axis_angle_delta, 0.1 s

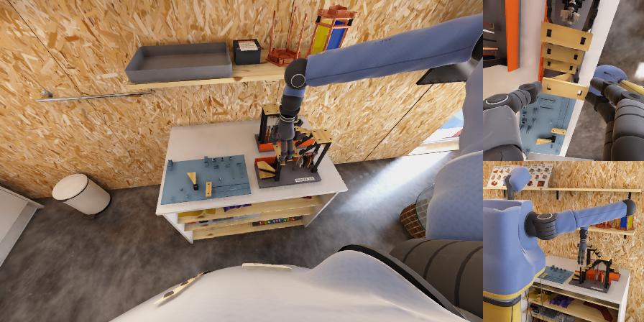R 652 -277 228, -1 1 -100, -99 -13 1, 83, tips 0 -50 177, 15 59 178, -15 52 179. Head -9 52. Camera 132 -18 843, 61 -9 -79, -15 -99 0

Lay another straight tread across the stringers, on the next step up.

position: 0.7 -4.9 1.8; rotation: -0.57 0.82 -0.01 0.7; gripper: 6.8; thumb: 0.0 1.3 -0.1; index: 0.0 0.0 0.0; middle: 0.0 -1.8 -0.2
head: 0.1 0.0
